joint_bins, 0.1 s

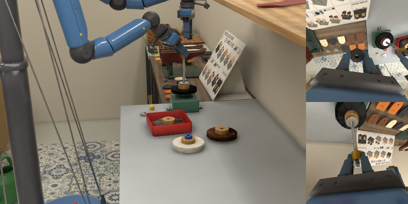R joints -14 5 107 0 -67 1, 599 -85 259, 69 17 -71, -24 97 0, 25. L joints -13 49 56 0 -106 160, 680 77 308, 0 0 -100, -54 -84 0, 38. Torso joints 826. Base. Camera -56 -1913 682, 25 91 -32, 96 -28 -4

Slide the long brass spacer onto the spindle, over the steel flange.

128 127 125 128 131 128 0 128 128 128 128 128 128 77 128 128 128 128
